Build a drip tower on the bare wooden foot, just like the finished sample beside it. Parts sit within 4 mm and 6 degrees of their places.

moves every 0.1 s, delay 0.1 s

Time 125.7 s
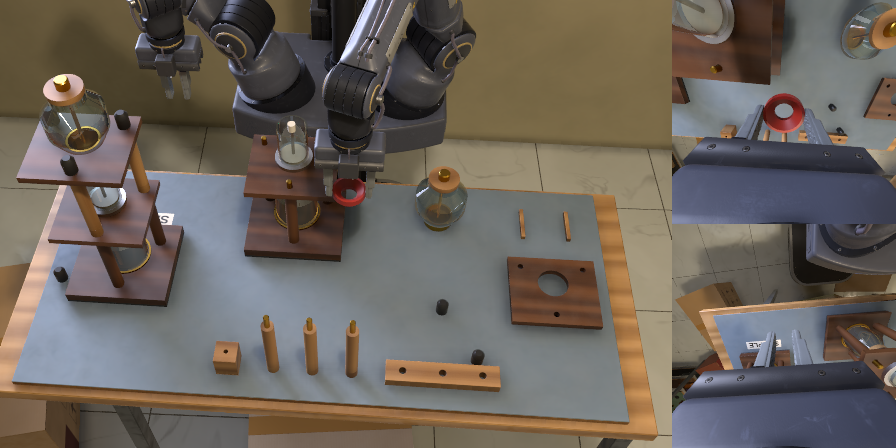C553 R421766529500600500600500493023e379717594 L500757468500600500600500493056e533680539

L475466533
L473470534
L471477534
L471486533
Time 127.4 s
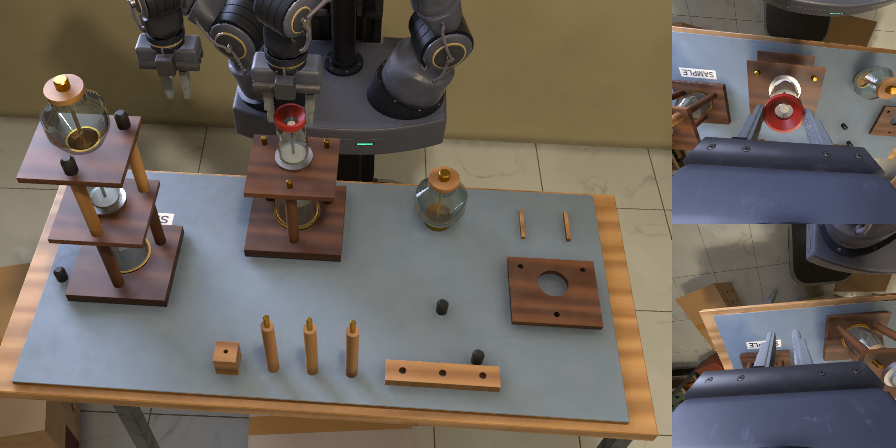C553 R421766529500600500600500493023e379717594 L477748495500600500600500493056e530677551

L502505501
L501505500
L501504500
L501504501
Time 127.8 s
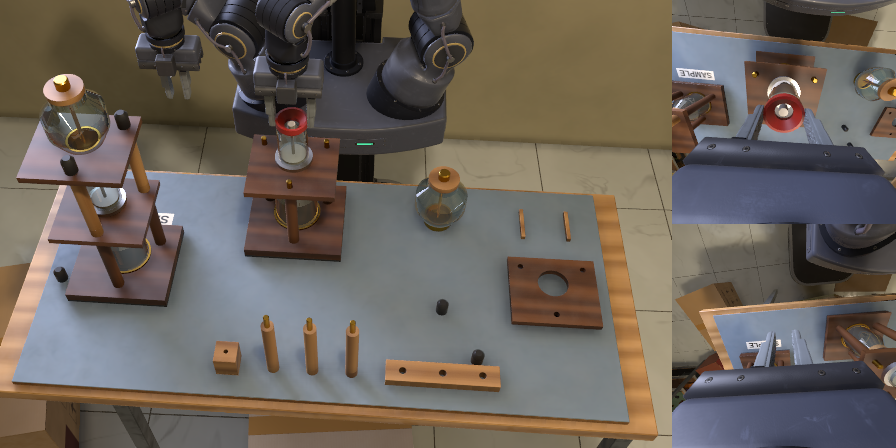C553 R421766529500600500600500493023e379717594 L477750495500600500600500493056e530677551

L501504501
hold
hold
R501499501500500500525 L501500501500500500517
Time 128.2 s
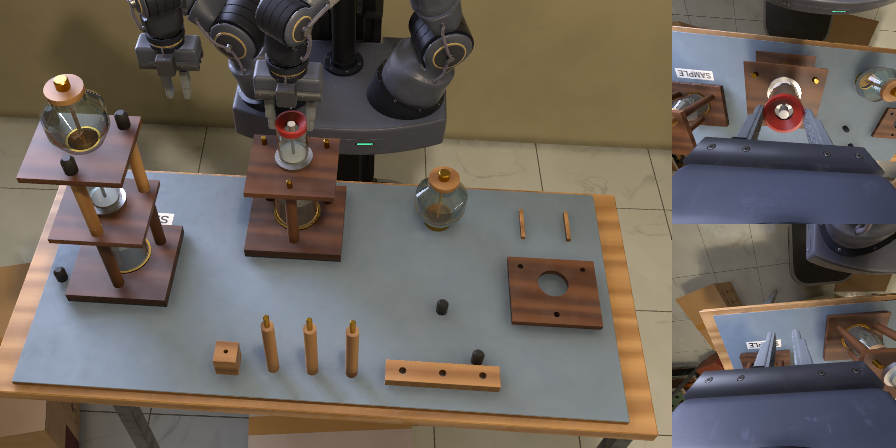C553 R421766529500600500600500493023e379717594 L477751495500600500600500493056e530677551

hold
hold
hold
hold
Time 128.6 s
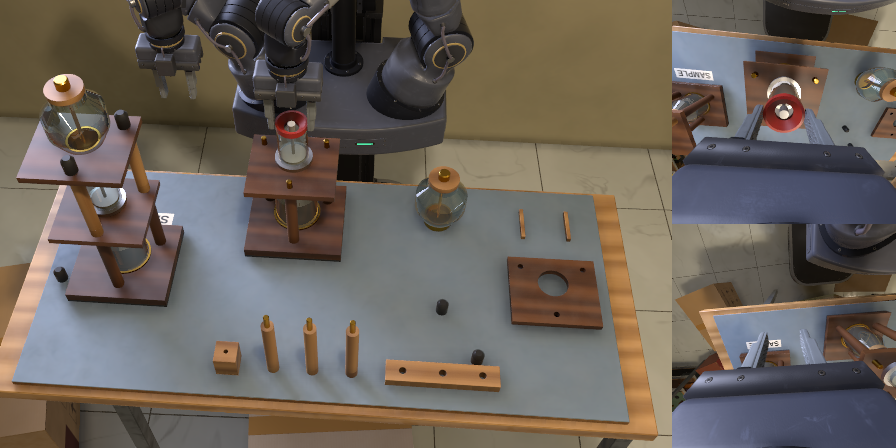C553 R421766529500600500600500493048e379717594 L477751495500600500600500493073e530677551

hold
hold
Re509489507
Re517480512
Re522475514
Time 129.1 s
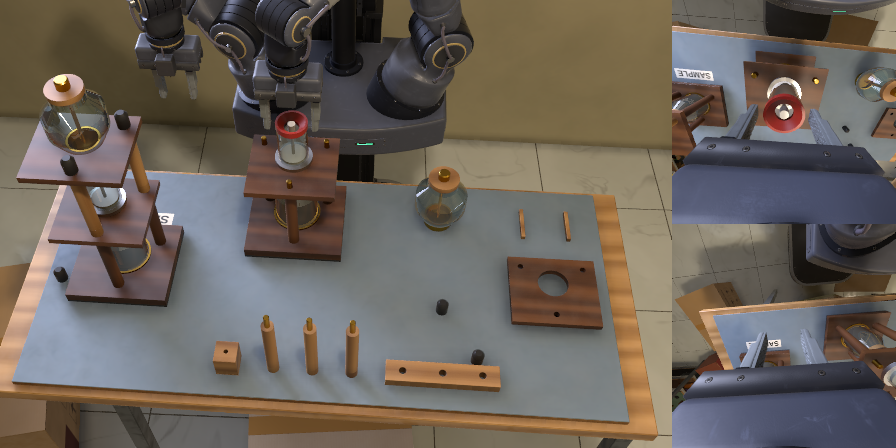C553 R421766529501600500600499493048e380716595 L477752495500600500600500493073e530677551

Re523477513 L502500501
Re523479512
Re523480510
R504498497e522479503 L501494501
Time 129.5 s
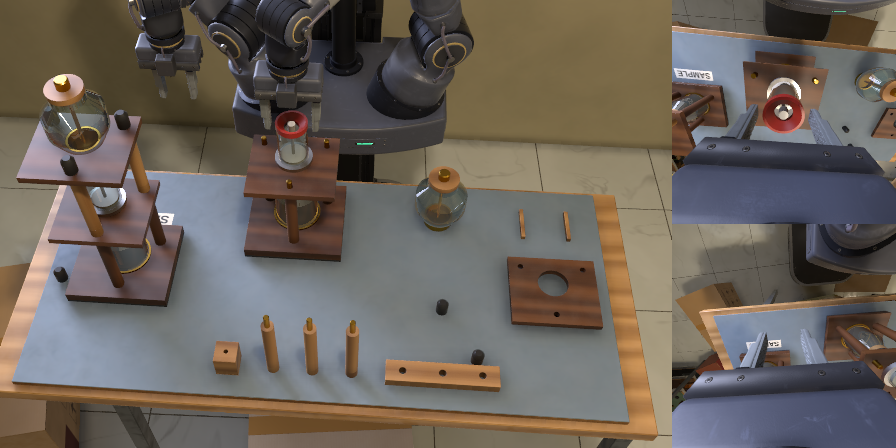C553 R421766529500600500600500493048e392704601 L477752495500600500600500493073e530677551

R513494487 L501482501
R522490475499500501500 L504470497
R528488463498500501500 L511466488
R529488454496500500500 L521470478
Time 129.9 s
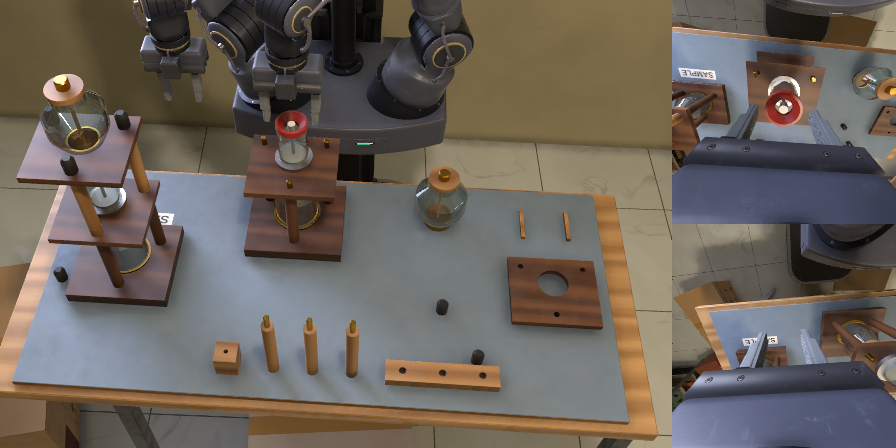C553 R426764524500600500600500493048e398696596 L478745494500600500600500493073e531677551

R527489450495500500500 L530484469e504501489
R525491447494500500500 L537496463
R523494446493500500500 L540507463
R521496445493500500500 L542513465
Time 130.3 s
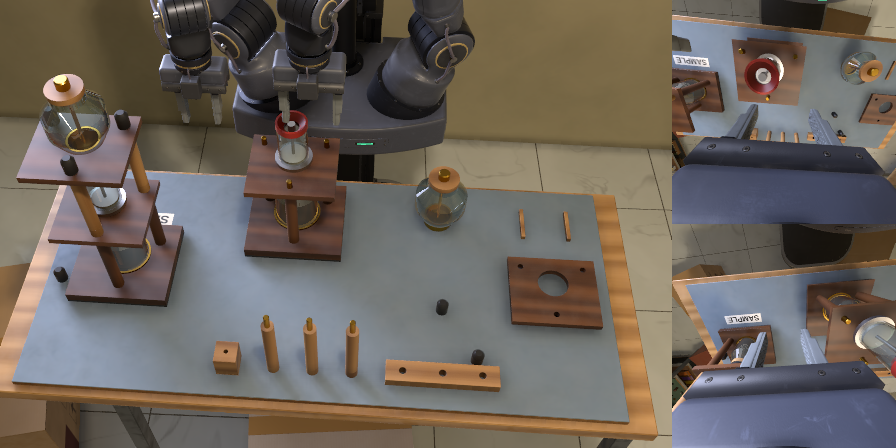C553 R438759501499600493600500493048e419679576 L491738481500600500600500493073e534677545

R520498445493500501500 L542518468
R520500445493500501500 L541520470
R520501446493500500500 L540522473
R520502445494500500500 L541525474
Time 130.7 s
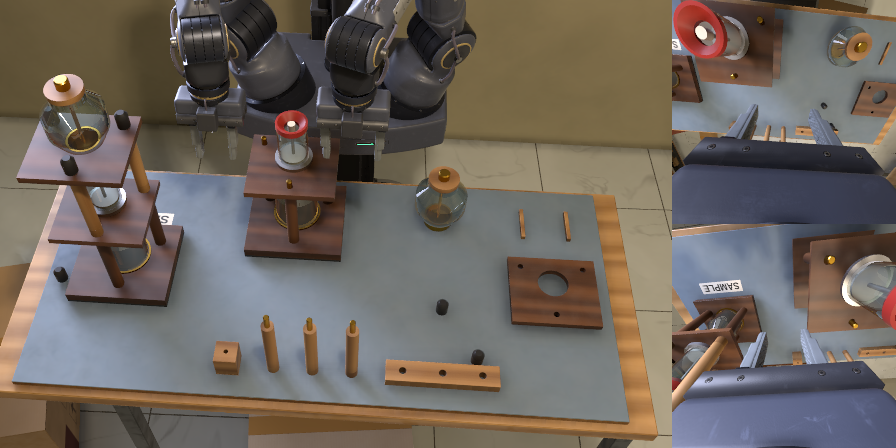C553 R446759478498599484600501493048e439675559 L508746467500600500600500493073e539679538

R519503445494500500500 L541526474
R520504444493500500500e533511458 L541526474
R520505446493500500500 L539524475
R521504447494500501500 L537522476
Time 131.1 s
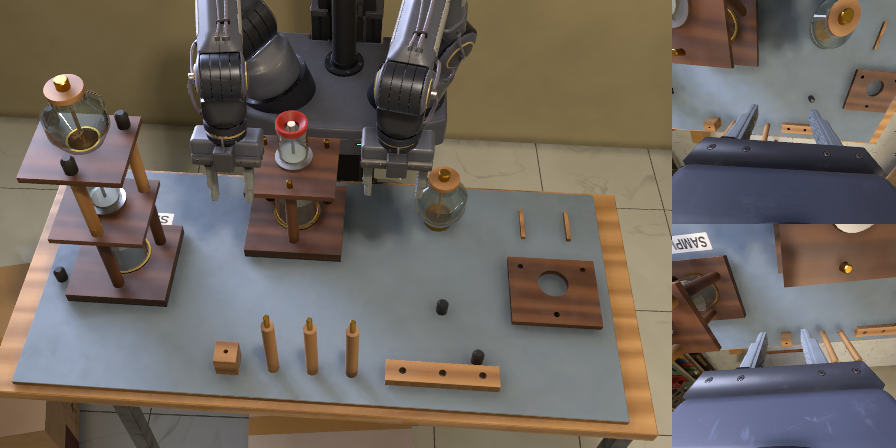C553 R455761455498597477600500493048e452680541 L524757456500600501600501492073e542682530

R521505446494500500500 L534519478
R521505448494500500500 L528515481e501509482
R519506451494500500500 L522511485
R518506455495500500500 L516507489
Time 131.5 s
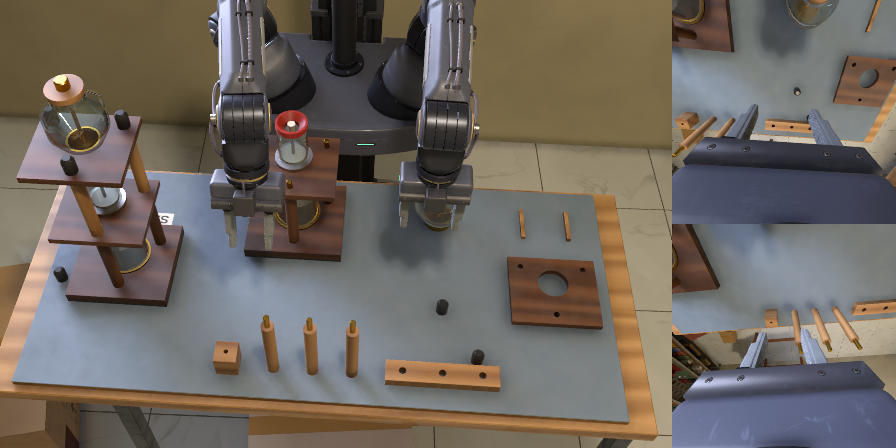C553 R464764433497595470600500493048e461689525 L538764447499600500600501492073e543685522

R514507462 L508503495
R510507473
R504509484
R501510492
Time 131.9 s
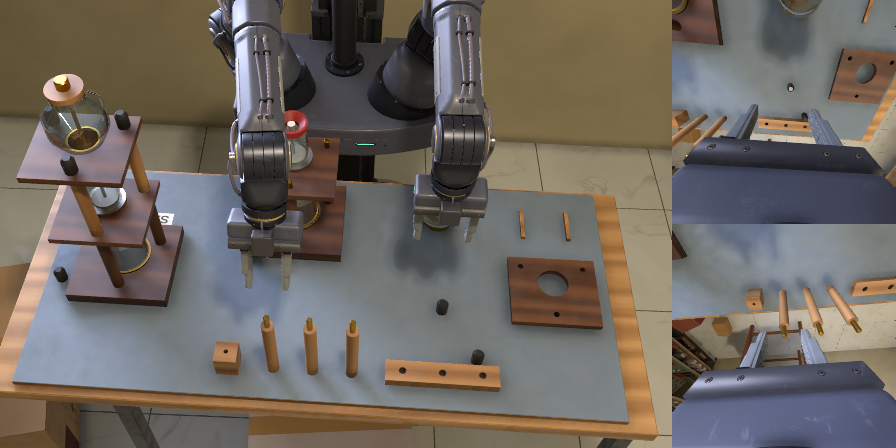C553 R470767419497594467600500493048e465698515 L541766445500600500600500492073e544686521

R499507498499500500500 L500499501
hold
hold
hold
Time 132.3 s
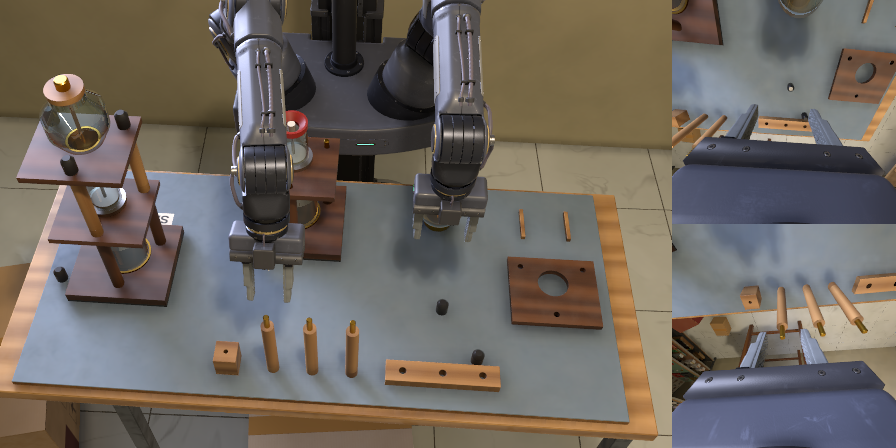C553 R470770417497594466600500493048e465698514 L541766445500600500600500493073e544686521

hold
hold
R499499501 L499500501
L498500501
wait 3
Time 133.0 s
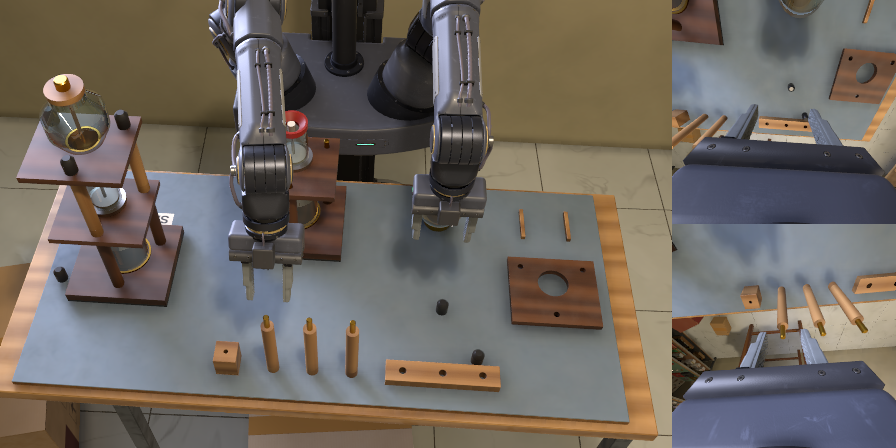C553 R469770417497594466600500493048e465698514 L540766445500600500600500493073e543686521

R498511498
R496523494
R496532490 L500499501
R497533488
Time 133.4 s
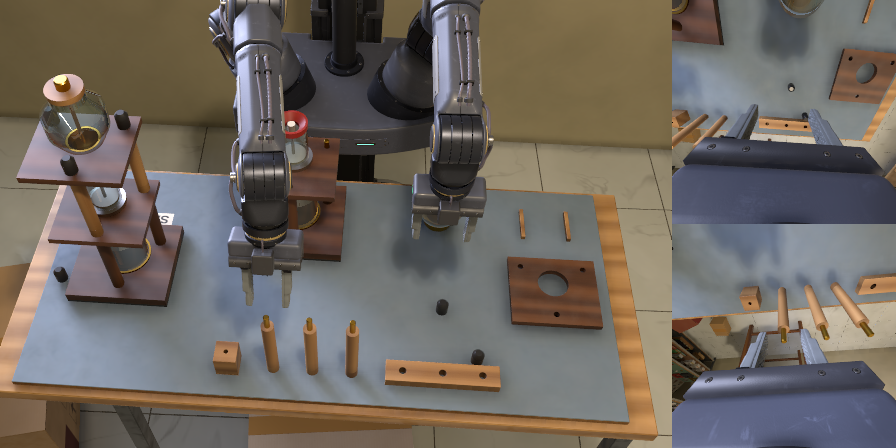C553 R469774416497594466600500493048e465700512 L541766445500600500600500493073e543686521

R499532489
R499530491
R499523493
R498517495
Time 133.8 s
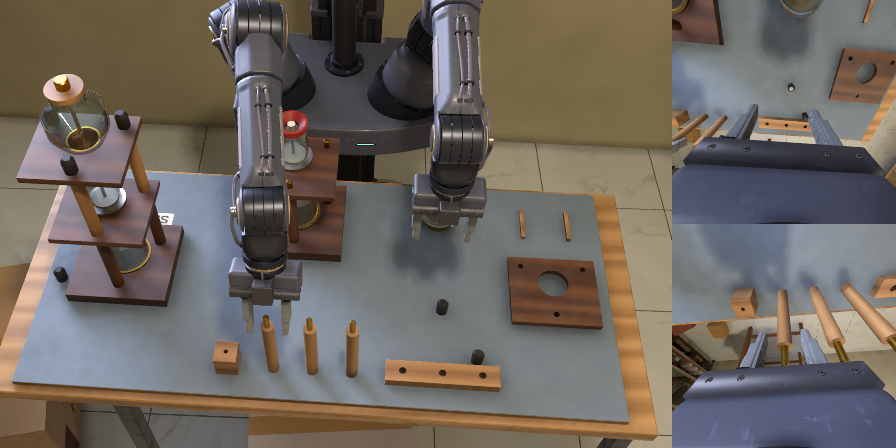C553 R468789411497594466600500493048e465710505 L541766445500600500600500493073e544686521

R499508498
R500502500
hold
hold
R500499501500500500460
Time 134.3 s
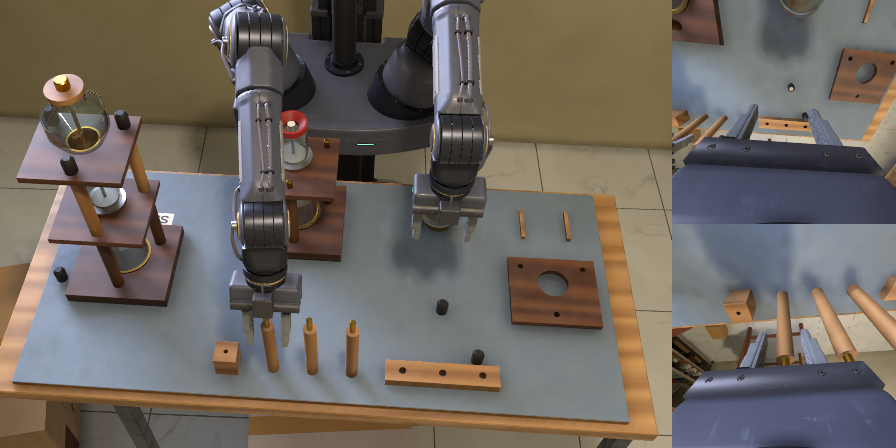C553 R468792409497594466600500493048e465711504 L541766445500600500600500493073e544686521

R500499501500500500460
R500499501500500500460
hold
R499499501499500500462
hold
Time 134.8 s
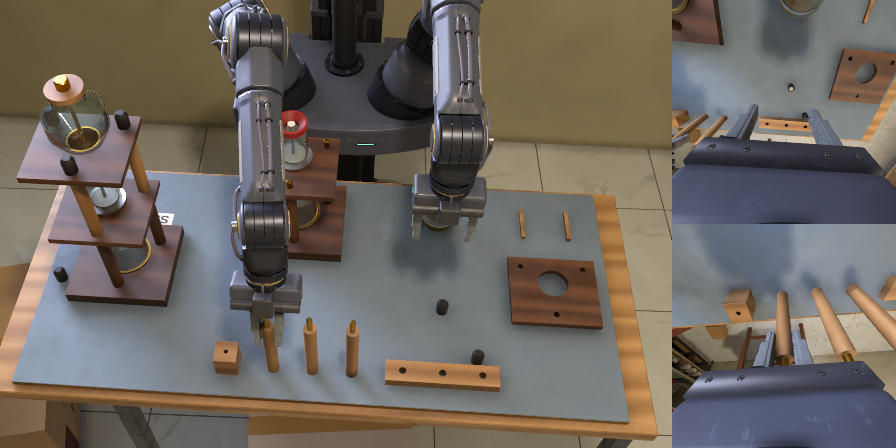C553 R468792409497594466600500493021e465711504 L541766445500600500600500493073e544686521

hold
hold
R500494501
R500485501
R501473505
